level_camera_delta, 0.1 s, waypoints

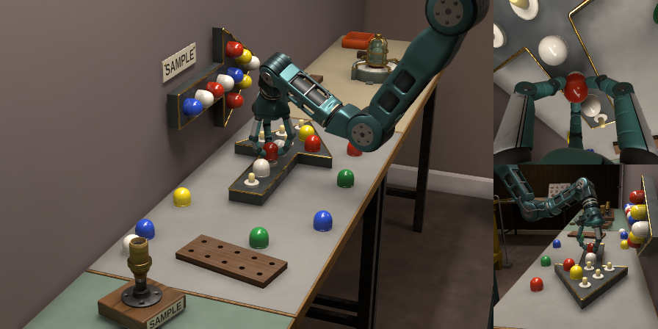R 61 811 1927, 0 100 0, 15 0 -99, 35, tips 0 -26 151, 23 13 152, -22 13 152. Base. Camera 887, 0 41 91, 100 0 0

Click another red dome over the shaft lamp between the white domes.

R501529499500500500485t500525488i468481479m531483481
